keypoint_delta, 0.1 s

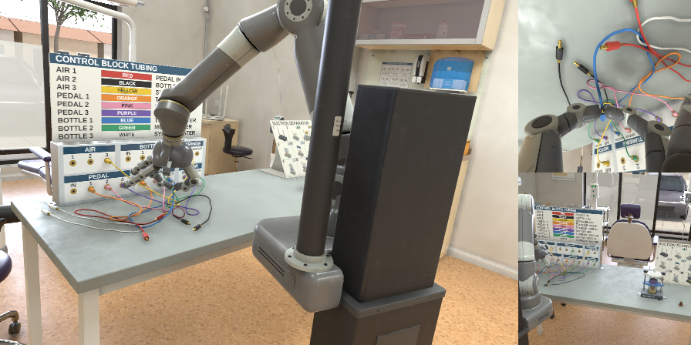R -232 336 1082, -7 91 42, -100 -7 0, 5, tips 0 -18 158, 30 127 155, 0 11 160, -30 126 155. Base. Camera 1283, 2 24 97, 100 -10 0

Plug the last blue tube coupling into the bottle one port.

R482486550475500501486501492t500515491i500501499m500476482r500500500 B500500500
